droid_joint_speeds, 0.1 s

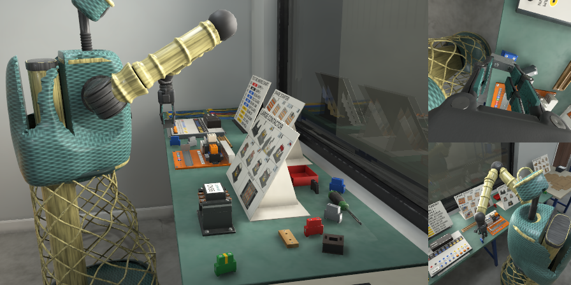R joints 120 12 72 130 107 64 40, 413 125 141, 0 0 -100, 93 -35 0, 36. Torso joints 621. Base. Camera -171 -1756 565, 39 88 -27, 91 -41 -3

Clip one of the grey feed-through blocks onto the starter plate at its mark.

[0.00, 0.01, 0.00, 0.02, 0.00, 0.00, 0.01, 0.77, 0.000, 0.000, 0.000, -0.10]
